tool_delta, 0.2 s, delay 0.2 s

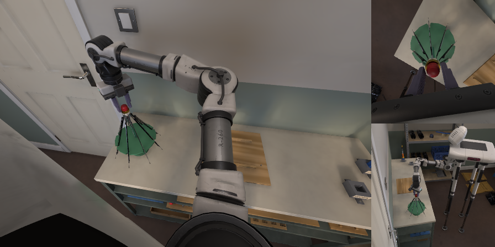R -250 408 473, 1 100 0, 77 0 63, 34. Base. Head 30 47. Camera 708, 0 73 68, 100 0 0

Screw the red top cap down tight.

R500500500501500456500 B500500500
